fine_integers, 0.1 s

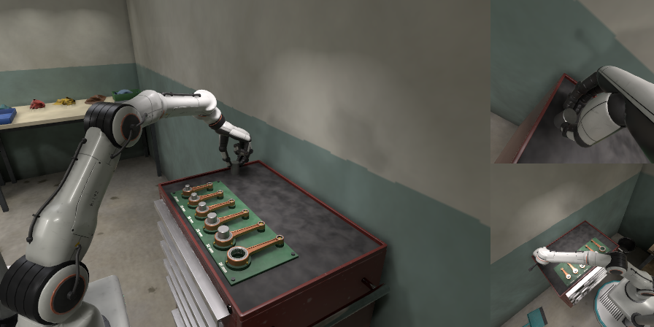R 702 438 54, -1 0 -100, 100 0 -1, 26, tips 21 42 176, 34 90 178, 9 90 177, -14 57 86, -30 57 77. Base. Camera 192 -581 562, 44 80 -41, 87 -49 -1
70245,43771,5406,-22209,-22148,41,2615,2136,4208,17606,3449,8950,17825,901,8955,17742,-1360,5706,8623,-2975,5681,7737,0,0,0

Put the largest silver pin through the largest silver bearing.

70241,43774,5417,-22202,-22150,52,1133,2439,6907,16710,3132,7473,17315,852,7660,17233,-1460,5806,8223,-2975,5781,7437,-1,2,0
